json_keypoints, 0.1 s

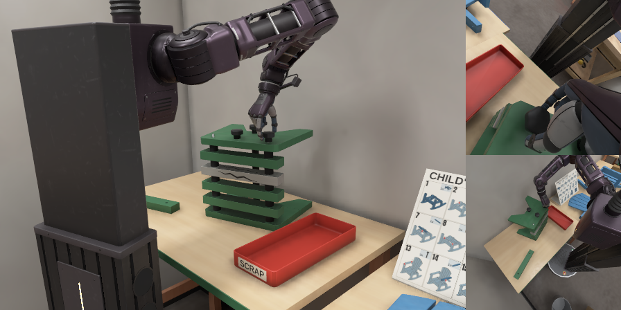R 418 -169 1045, 25 -8 -97, -92 30 -26, 27, tips 13 12 105, 12 67 105, 6 37 55, -9 35 48, -19 35 44. Base. Camera -636 -665 1290, 83 49 -26, 50 -87 -4
{"arm": {"points": [387.9, -159.5, 1160.5, 439.5, -176.2, 1050.8, 396.0, -161.8, 1038.4], "thumb": [12.6, 11.7, 104.8], "index": [12.1, 66.5, 105.4], "middle": [5.6, 36.9, 55.0], "ring": [-8.8, 35.2, 48.1], "little": [-18.5, 34.8, 43.6]}, "base": [0.0, 0.0, 0.000]}

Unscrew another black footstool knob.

{"arm": {"points": [397.5, -145.1, 1160.1, 432.5, -186.7, 1050.5, 402.8, -151.0, 1038.0], "thumb": [12.1, 11.1, 104.8], "index": [13.1, 66.5, 105.4], "middle": [5.6, 36.9, 60.0], "ring": [-8.8, 34.2, 53.1], "little": [-18.5, 33.8, 46.6]}, "base": [0.0, -0.1, 0.000]}
